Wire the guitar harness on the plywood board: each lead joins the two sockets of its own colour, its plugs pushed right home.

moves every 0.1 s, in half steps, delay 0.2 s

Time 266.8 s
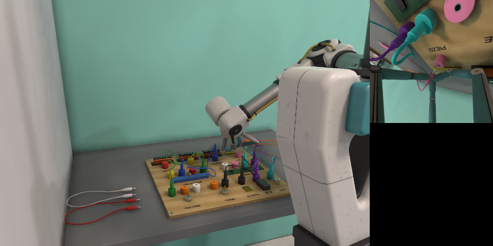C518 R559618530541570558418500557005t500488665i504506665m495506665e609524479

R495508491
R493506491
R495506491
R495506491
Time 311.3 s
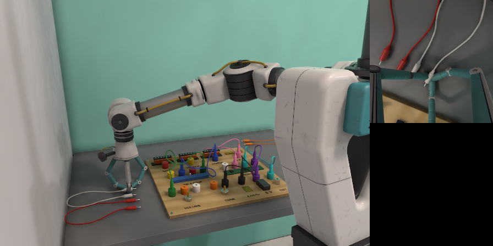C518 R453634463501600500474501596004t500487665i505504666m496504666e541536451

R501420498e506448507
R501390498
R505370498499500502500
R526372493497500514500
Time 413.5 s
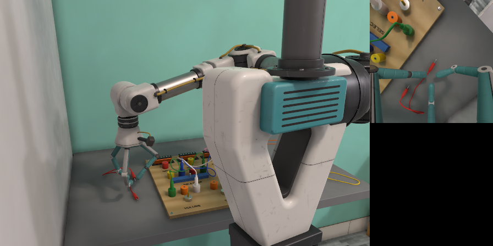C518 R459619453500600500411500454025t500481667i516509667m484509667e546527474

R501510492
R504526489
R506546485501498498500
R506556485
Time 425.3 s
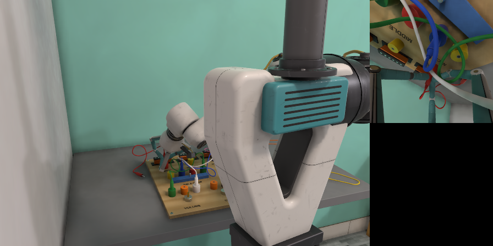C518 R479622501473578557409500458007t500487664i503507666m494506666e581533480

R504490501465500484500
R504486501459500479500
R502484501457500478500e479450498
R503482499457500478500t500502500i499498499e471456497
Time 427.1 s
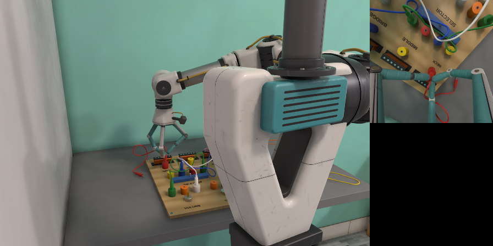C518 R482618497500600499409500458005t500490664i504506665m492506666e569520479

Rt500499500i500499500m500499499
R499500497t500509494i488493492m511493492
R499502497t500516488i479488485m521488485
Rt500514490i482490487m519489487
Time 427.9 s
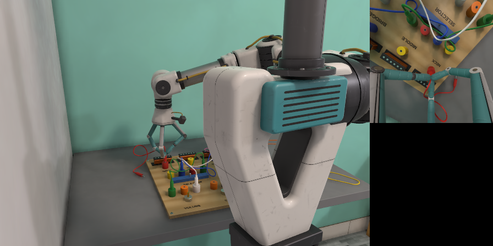C518 R481618497500600499409500458002t500492665i505503666m493504666e569520479

hold
hold
R504504500
R507508499
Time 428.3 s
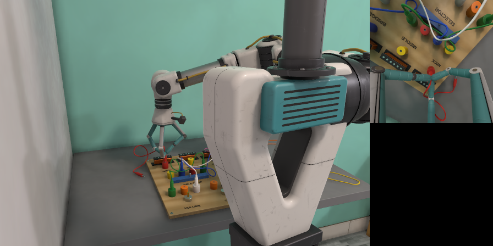C518 R481618497500600499409499458001t500493663i505503666m493504666e569520479

R507514499
R507518499
R507522499
R506522500
R506522500
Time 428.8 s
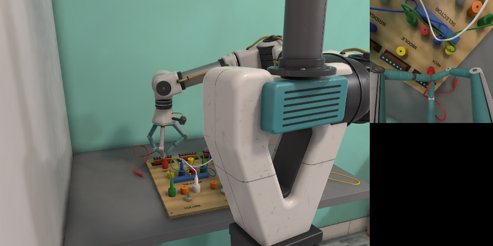C518 R481618497499600500409499458001t500494663i505503666m493504666e569521479

R506524500
hold
hold
R506516500t500519487i472484479m529483479
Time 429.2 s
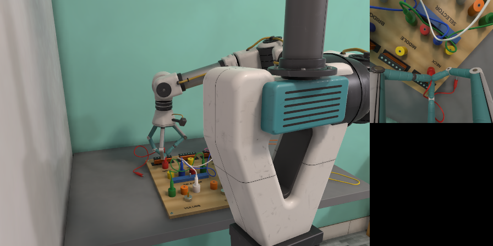C518 R481619497499600500409499458001t500494663i505504665m493505665e569522479

R506508500t500512492i480488486m521487486e498496499
R507504499t500499500i497498497m505497497
R507498499t500489505i509505502m493504502
R507484499t500488505i512506503m490505503
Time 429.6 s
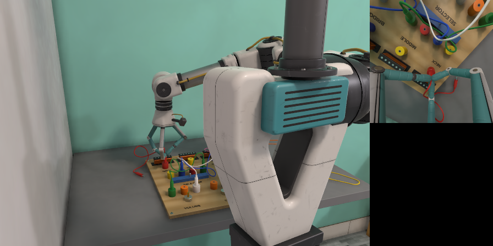C518 R481619497499600500409499458001t500494663i505504665m493505665e569522479

R503462499t500489504i513507503m489505503
R495422496500498500500t500496501i505503501m494503502
R484396491500492500500t500500499m499501500
R458404481500478500500t500501500i498499500m501499500e470456490
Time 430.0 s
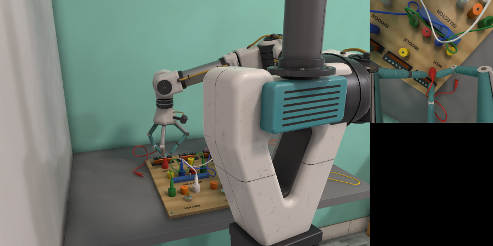C518 R483616498500600499409500458027t500480668i517510668m483510668e570520479

R430434470500464500500t500501500i499499500
R409472463501454498500
R401498462501450498500m501500500
R405526464500452500500
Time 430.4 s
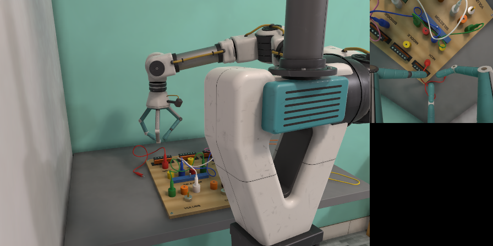C518 R477603496500600499414499449025t500481668i516510667m483509668e566513478

R415550466500456500500e418542478
R441574476502468501500e438550484
R465588484502482501500e461550489
R486578492e483544495
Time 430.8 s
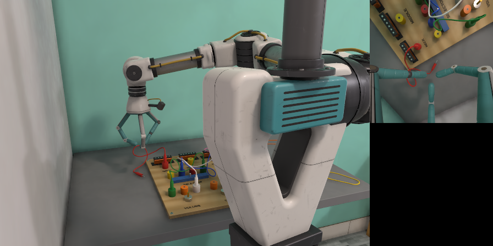C518 R460607489501600499434500425025t500481668i516509667m484509668e550517475

R498556495
R501530498
hold
hold
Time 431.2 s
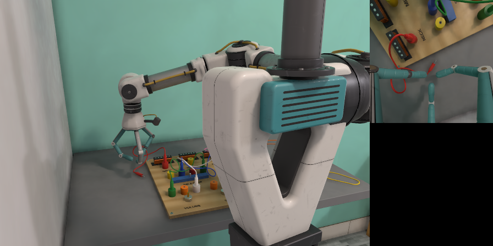C518 R457619488501600500438500422025t500481668i516509667m484509668e545524473

hold
hold
R502510494
R506524491
R509544489
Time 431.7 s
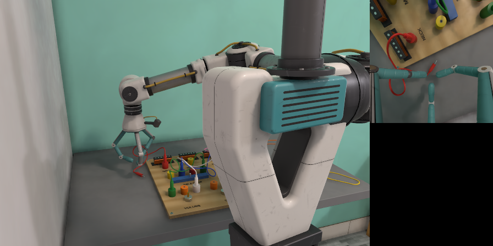C518 R457620488500600500438500422025t500481668i516509667m484509668e545525473

R510554487
R506554490
R503548493
R500534496
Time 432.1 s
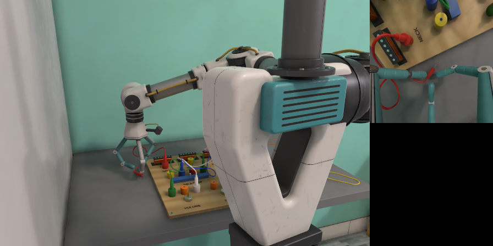C518 R458628487500600500438500422025t500481668i516509667m484509668e546528474

R499522497e493512497
hold
hold
hold
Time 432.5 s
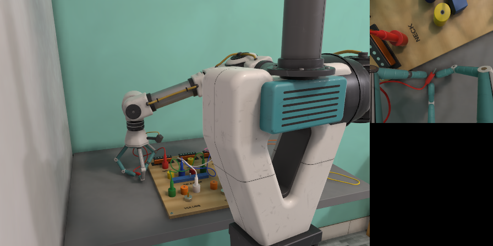C518 R458634487500600500438500422024t500482667i516509667m484509668e545532473

Rt500502501i498499500m503499500
Rt500504501i496498500m504497500
Ri496498500m504497500
Rt500504501i496498500m504497500
Rt500500501i496497500m501500500
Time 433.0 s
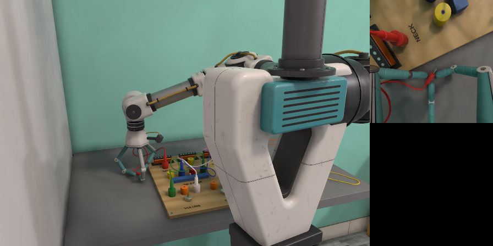C518 R459634487500600500438500422020t500484667i515508667m486508668e545532473

Rt500499500i496497500
Ri496497500
Ri495497499
Rt500503499i497498498m504497498
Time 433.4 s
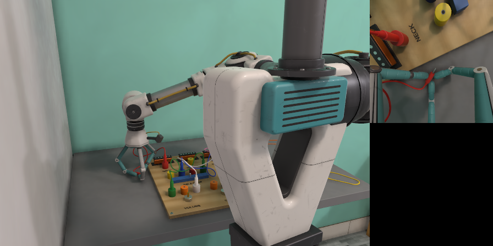C518 R458633487500600500438500422014t500485667i510506668m488507668e545532473

Rt500509495i491494493m511493493
Rt500515491i486491489m516490489
Rt500515491i485490489m515491490
Rt500515492i486489490m513490491
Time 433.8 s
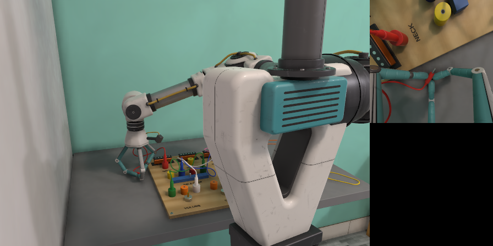C518 R458634487500600500438500422009t500486666i506505666m492505666e545532473

hold
hold
hold
hold
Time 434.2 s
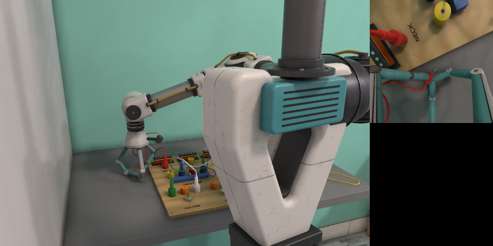C518 R458634487500600500438500422005t500488665i504505665m495506665e545532473

hold
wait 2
R499488497
R499472497
R499442497
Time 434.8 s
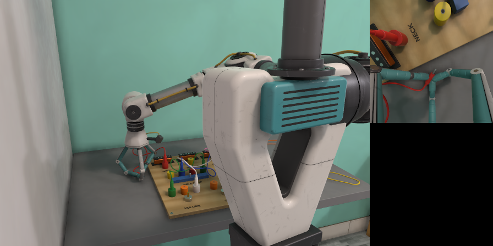C518 R458634487500600500438500422005t500488665i504505665m495506665e545532473

R501414498
R503380499e517434505
R508362497503500503500e529424507
R531364497510496513500e575416517
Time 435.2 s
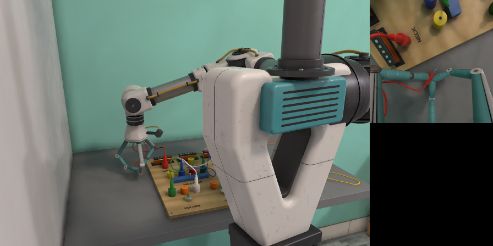C518 R458626487500600500438500422005t500488665i504505665m495506665e546528474

R558384500518492525500t500513494m513489490
R585418502526490536500
R601446500530488542500
R608470498531486547500
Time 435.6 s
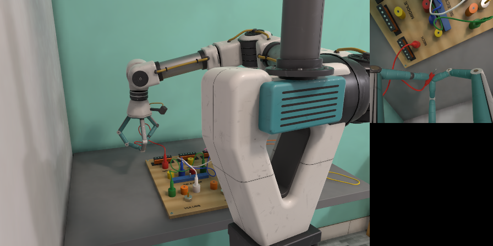C518 R462605487494600505439500421005t500488665i504505665m495505665e557515476

R607482496530484549500
R609496492529484551500
R604508492529484551500
R595534493526486547500
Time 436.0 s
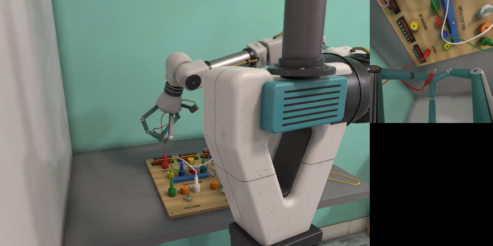C518 R476597489471594520444500417005t500488665i504505665m495505665e592514479

R580562494523488539500
R552590495514492525500
R524602494e544576470
R506588496e512552487
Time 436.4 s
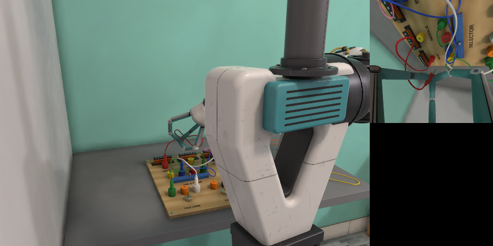C518 R493601490442575531452499412005t500488665i504505665m495505665e624531470

R499566497e502536494
R499534497502500501500t500515492i486489490e501518496
hold
hold
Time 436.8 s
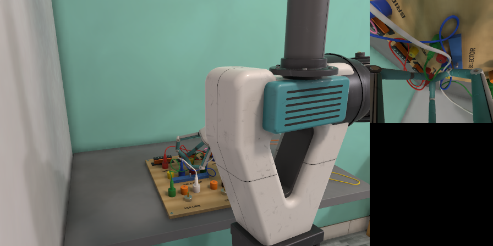C518 R496616489438571532454500411005t500488665i504505665m495505665e629541467

hold
hold
hold
hold
R500498500
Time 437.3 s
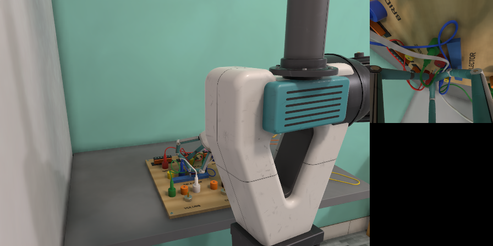C518 R496618489437571532454500411005t500488665i504505665m495506665e629542467

hold
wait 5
R498504495
R497508492
R499512491
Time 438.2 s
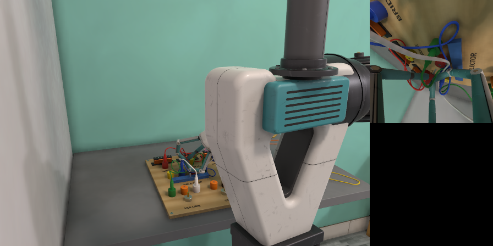C518 R496618489438571532454500411005t500488665i504505665m495506665e629542467

R503510493
R505510493
R505508493
R507508494
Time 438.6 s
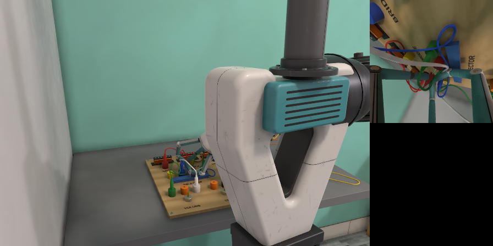C518 R497620489438571532454500411005t500488665i504505666m495505665e629543466

R507508494
R507506492
R507502492
R507500492499500497500
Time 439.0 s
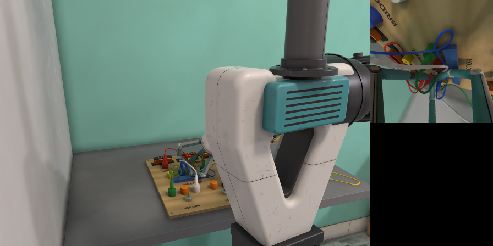C518 R498621488438571532454500411005t500488665i503505665m494505665e630544466

R507498492
hold
R505500493
hold
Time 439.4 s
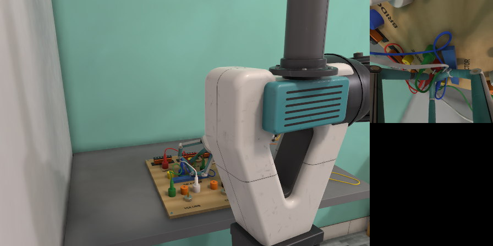C518 R499621488438572532454500411005t500488665i503505666m494505665e630543466

hold
hold
Rm514490490
hold
hold
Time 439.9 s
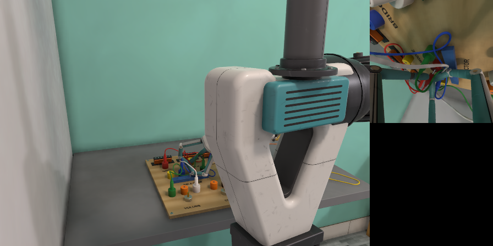C518 R499620487438572532454500411005t500488665i503505666m494505665e630543465

R505500493499500497500t500515492
R507498492
R510498491498500495500
R513498490498500495500i486488489
R513498490m515489489
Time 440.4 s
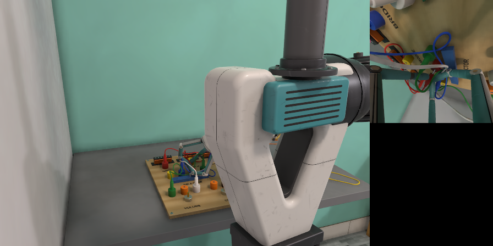C518 R499620487439572532454500411005t500488665i503506666m494505666e630543466

hold
R505500493498500499500t500515492i487488488
hold
hold
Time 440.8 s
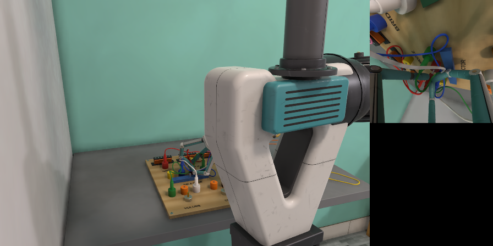C518 R500620487441574531454500411004t500489665i502506667m493505666e631541466

hold
hold
R507500494499500497500
R510500491
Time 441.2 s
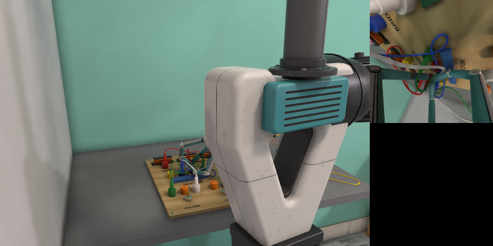C518 R501620486441575530454500411004t500489664i502506667m493505667e631541466

R513500490498500495500
R510502491
hold
hold
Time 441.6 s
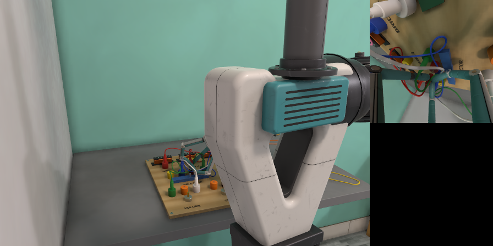C518 R502620486442576530455500411005t500489664i501506667m493506667e631540466

hold
R504502495
hold
hold
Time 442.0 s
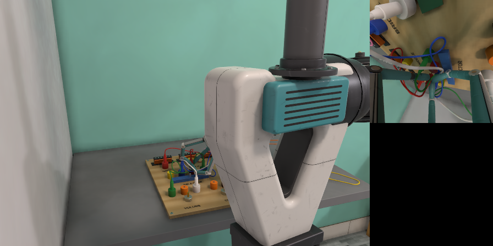C518 R502620486442576529454500411005t500490664i501506667m492506667e631540466

R504504495
R504506495
R504510495
R504510495499502497500
R501512496
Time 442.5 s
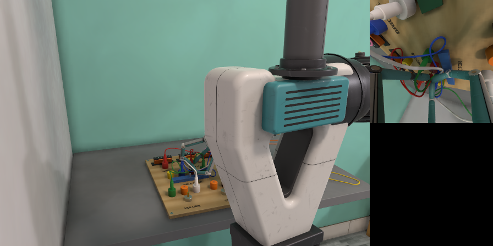C518 R502620486442576529455500411005t500490664i500506667m492506667e631540466

hold
R499508497500500500500
hold
hold
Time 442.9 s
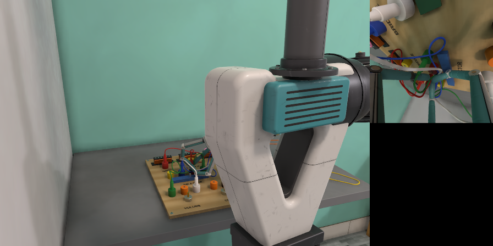C518 R502621485443577529454500411005t500490664i500506667m492506667e631540466

hold
R501508498498500495500t500512495i490489489m516489489
R501508498497500492500t500506499i498494494m508494494
R500506500494502489500t500499503i508500499m499499499
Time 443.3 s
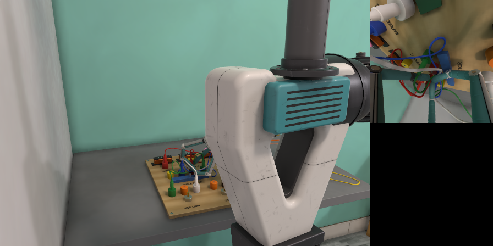C518 R502621485442576529454500411005t500490663i500506667m492506667e631541466

R500504500493504484500t500496504i512502501m495501501
R500502500486506475500t500496504i512501501m494501502
R497496501482508465500t500497502i509501501
R499490502478510459500i505500501m498500501e419426541
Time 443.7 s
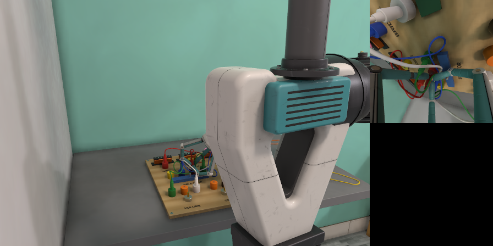C518 R503622486447580528454500411010t500487666i507507666m490507666e628538467

R500486500477512456500t500500499
R503482499477514456500m501500500
R501482496476516458500i499500500
R501480496475516460500i498500500
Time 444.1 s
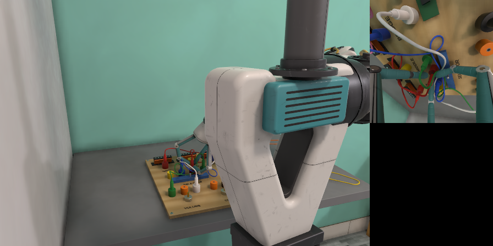C518 R504622486469593519448500415019t500485668i515508668m486507668e616528474

R500480496474516464500
R500482496476514469500
R500486496482512475500
R500492496489508485500
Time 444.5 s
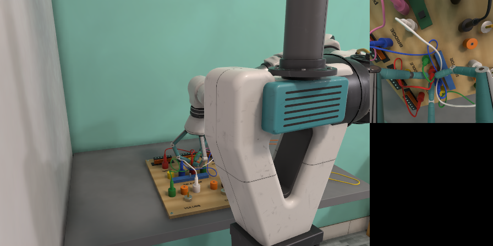C518 R506619485492599506440500420017t500485667i513508668m487507668e601519478

hold
hold
hold
R501492498t500503500i497498500m503498500
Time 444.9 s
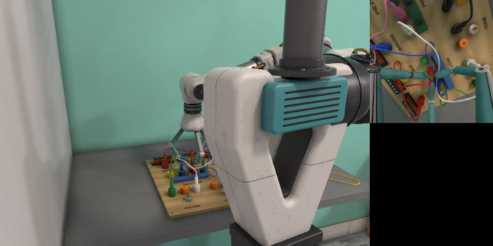C518 R507618484500600500437500423017t500485667i513508668m487507668e594517479

R501490498t500505500i495497500m504497500
Rm504497500
Rt500505500i495497500m505498500
R499500497t500505501i495497500m505498500
Rt500499500m500500499
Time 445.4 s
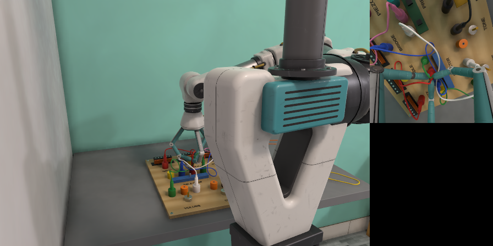C518 R507617485500600499437500423009t500489667i510506668m490505668e594516479

R499502497t500505497i493496496m507496496
Rt500515489i482490487m519489487
Rt500521486i477487482m524486482
Rt500521485i475486480m527485480
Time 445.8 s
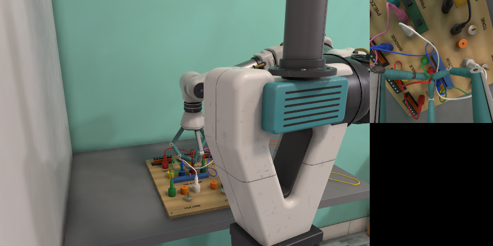C518 R507617484500600500437500423005t500491668i507504668m491505668e594517479

Rt500523483i472484477m529483477
Rt500525481i470482474m532482474
R503502499
R504506501
R506510502
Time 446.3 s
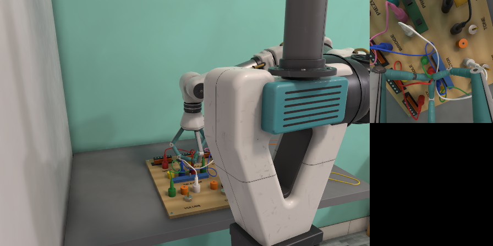C518 R507618484500600499437500423004t500493666i507504668m491505668e594517479

R506514502
R506516500
R506520500
R504522500
